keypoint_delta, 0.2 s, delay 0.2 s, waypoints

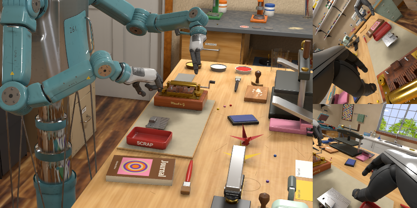R -4 585 1608, 26 81 52, 96 -28 -4, 25, tips 15 19 124, 16 73 125, 6 44 75. L 165 604 1910, 9 98 -20, 10 19 98, 20, tips 15 -22 124, 15 -72 125, 6 -43 74. Base. Camera 755, 1 36 93, 100 -2 0

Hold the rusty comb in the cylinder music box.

R516499567508516461489516479t500508499i500492498m500500499 L476485558525489448536475461t500500500i500500500m500500500 B500500500
